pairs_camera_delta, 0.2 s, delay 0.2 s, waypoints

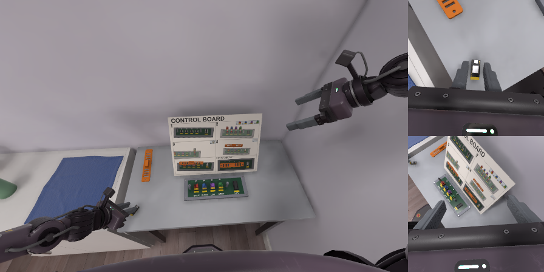R 272 -68 468, -54 22 81, 50 -69 52, 110. L -304 293 652, 27 19 95, 87 38 -32, 26. Base. Camera 746, 0 -64 -77

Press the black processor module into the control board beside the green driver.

R: position x=+1 y=+0 z=+0 rotation rx=+0.1 ry=+0.0 rz=+0.0 | L: position x=+2 y=+0 z=+1 rotation rx=+0.2 ry=-0.4 rz=-0.2 | base forward=+0 left=+0 turn_left=+0.0
